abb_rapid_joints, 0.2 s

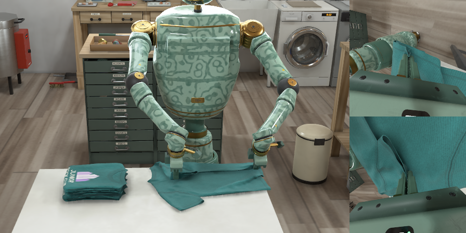R joints 71 9 -104 48 120 -87 -24, 475 -109 810, -27 0 -96, 96 -2 -27, 3. L joints 54 29 -79 65 116 -113 -19, 386 232 801, -51 1 -86, 86 -1 -51, 3. Torso joints 404. Base. Camera 2244 -182 1803, -92 3 -38, 4 100 1
T_ROB_R: MoveAbsJ [70.5,9.1,-104.4,48.2,120.0,-86.6,-24.4], vmax, fine, tool0;
T_ROB_R: g_MoveTo 2.9;
T_ROB_L: MoveAbsJ [54.2,29.3,-78.9,64.7,116.4,-112.8,-19.1], vmax, fine, tool0;
T_ROB_L: g_MoveTo 3.4;
Set_torso [404.2];
Set_base [0.0,0.0,0.0];

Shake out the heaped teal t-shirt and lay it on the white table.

T_ROB_R: MoveAbsJ [70.6,9.2,-104.5,48.5,119.8,-86.4,-24.1], vmax, fine, tool0;
T_ROB_R: g_MoveTo 4.0;
T_ROB_L: MoveAbsJ [54.2,29.4,-78.9,64.9,116.3,-112.7,-19.0], vmax, fine, tool0;
T_ROB_L: g_MoveTo 5.1;
Set_base [-0.1,0.0,0.0];
